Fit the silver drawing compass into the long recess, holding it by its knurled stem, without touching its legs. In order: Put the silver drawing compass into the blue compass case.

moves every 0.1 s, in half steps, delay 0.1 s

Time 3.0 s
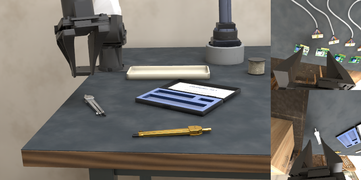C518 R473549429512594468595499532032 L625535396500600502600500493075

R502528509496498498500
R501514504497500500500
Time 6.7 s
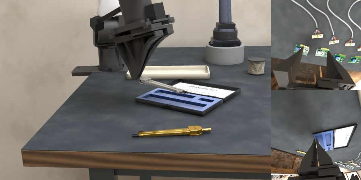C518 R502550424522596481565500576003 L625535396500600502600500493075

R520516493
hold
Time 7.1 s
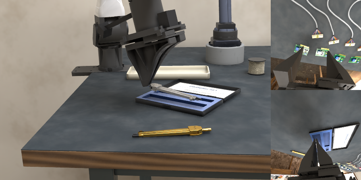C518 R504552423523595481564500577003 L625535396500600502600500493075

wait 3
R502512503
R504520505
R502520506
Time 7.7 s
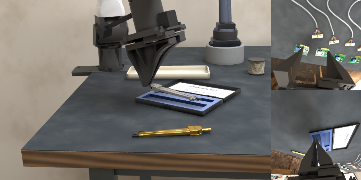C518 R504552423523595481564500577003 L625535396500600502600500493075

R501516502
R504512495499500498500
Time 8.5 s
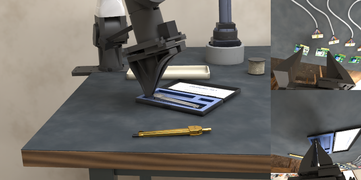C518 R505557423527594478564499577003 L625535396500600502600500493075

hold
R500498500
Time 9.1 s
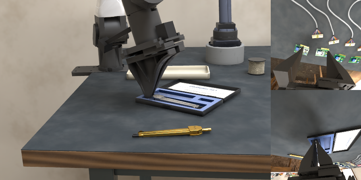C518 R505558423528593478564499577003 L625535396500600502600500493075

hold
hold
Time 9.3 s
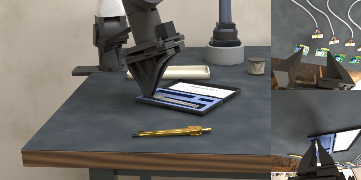C518 R505558423528593478564499577014 L625535396500600502600500493075

hold
R499488498
R499470498
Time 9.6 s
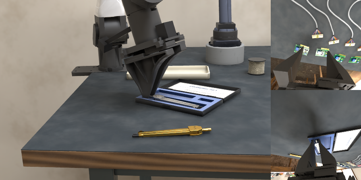C518 R505557423528593477564499577014 L625535396500600502600500493075

R497450500499500498519
R495432504
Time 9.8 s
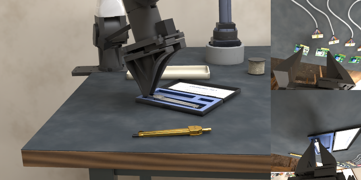C518 R505555423528593478564499577014 L625535396500600502600500493075

R490430510498500501533
R488436514
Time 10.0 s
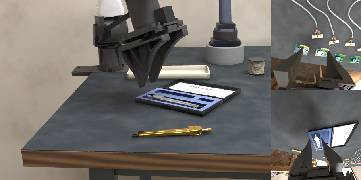C518 R504547424528593477564499577045 L625535396500600502600500493075

R485450514500500500518
R487462510
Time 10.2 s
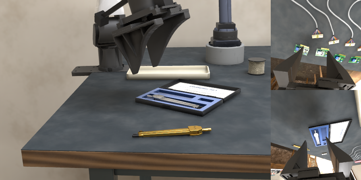C518 R503543425528593477564500577061 L625535396500600502600500493075

R492474506
R497486502
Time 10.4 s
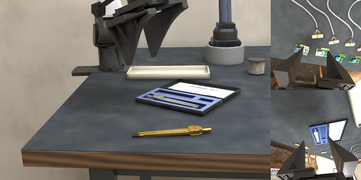C518 R502539426528593478564499577075 L625535396500600502600500493075

hold
hold
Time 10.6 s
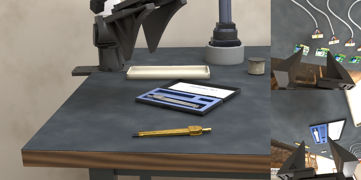C518 R501538427528593477564499577075 L625535396500600502600500493075

hold
hold
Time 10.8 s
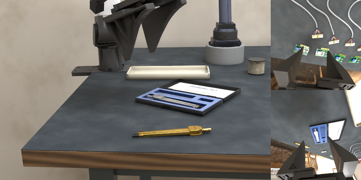C518 R501538427528593478564499577075 L625535396500600502600500493075

hold
hold
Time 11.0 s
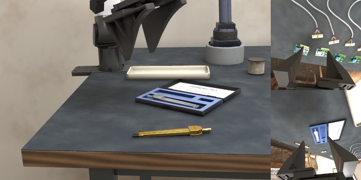C518 R501538427528593478564499577075 L625535396500600502600500493075

hold
hold
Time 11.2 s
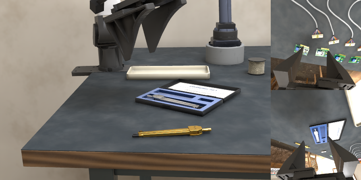C518 R501538427528593478564499577075 L625535396500600502600500493075

hold
hold
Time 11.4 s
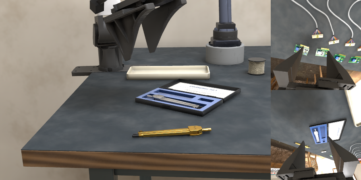C518 R501538427528593478564499577075 L625535396500600502600500493075

done
